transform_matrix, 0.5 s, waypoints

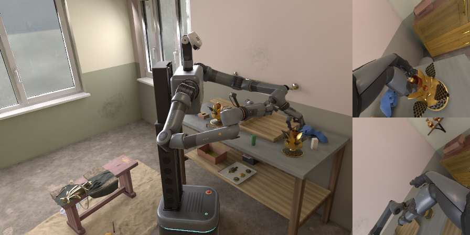R 440 -344 456, 20 98 -6, 98 -20 -2, 96, tips 17 -10 123, 28 100 125, 6 105 125, -18 104 121. L 690 -48 170, 8 0 -100, -97 25 -8, 27, tips 16 -25 124, 25 -69 125, 6 -69 125, -13 -40 66. Base. Camera 294 -1582 933, -19 89 -41, 98 18 -7
right matrix: 0.027 0.980 0.199 0.440 0.057 -0.200 0.978 -0.344 0.998 -0.015 -0.062 0.456; gripper: 0.096; thumb: 0.017 -0.010 0.123; index: 0.028 0.100 0.125; middle: 0.006 0.105 0.125; ring: -0.018 0.104 0.121
left matrix: -0.249 -0.965 0.084 0.690 -0.968 0.249 -0.004 -0.048 -0.017 -0.082 -0.996 0.170; gripper: 0.027; thumb: 0.016 -0.025 0.124; index: 0.025 -0.069 0.125; middle: 0.006 -0.069 0.125; ring: -0.013 -0.040 0.066
base: 0.000 0.000 0.000

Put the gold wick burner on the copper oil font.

right matrix: 0.027 0.980 0.199 0.440 0.057 -0.200 0.978 -0.343 0.998 -0.015 -0.062 0.456; thumb: 0.017 -0.011 0.122; index: 0.029 0.104 0.124; ring: -0.018 0.105 0.121
left matrix: -0.248 -0.965 0.084 0.690 -0.968 0.249 -0.004 -0.047 -0.017 -0.082 -0.996 0.172; thumb: 0.017 -0.025 0.124; index: 0.026 -0.069 0.125; ring: -0.013 -0.040 0.067
